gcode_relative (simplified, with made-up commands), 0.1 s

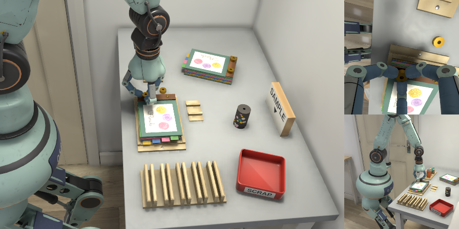R 284 90 838, -1 0 -100, 95 -32 -1, 14, tips 0 -15 132, 13 8 132, -13 8 132. Base. Camera 199 -667 1558, 15 68 -72, 99 -14 7

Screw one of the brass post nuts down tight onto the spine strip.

G91 G1 X0.0 Y0.0 Z0.0 A-0.1 B-0.3 C-11.9 S0.0
